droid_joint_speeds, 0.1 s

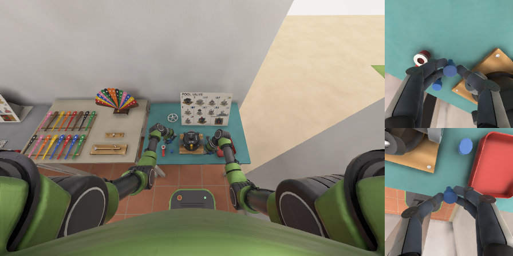R joints -6 1 78 34 -92 71, 433 -136 870, 1 -8 -100, 38 -92 8, 17, tips 0 -17 145, 12 17 147, -12 18 147. L joints 1 12 60 38 -59 103, 540 180 844, -4 4 -100, 51 -86 -5, 17, tips 0 22 144, 12 -11 146, -12 -13 147. Torso joints 830. Base. Head 0 60. Camera 100 0 1819, 50 0 -87, 0 -100 0

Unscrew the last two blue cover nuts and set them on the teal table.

[0.04, 0.06, -0.33, 0.00, 0.20, -0.18, 0.99, 0.000, 0.000, 0.000, 0.000, 0.000, 0.000, 0.000, 0.000, 0.000, 0.01, 0.06, -0.20, 0.06, 0.10, -0.12, 0.99, 0.000, 0.000, 0.000, 0.000, 0.000, 0.000, 0.000, 0.000, 0.000, 0.000, 0.000, 0.000, 0.00, 0.00, 0.00]
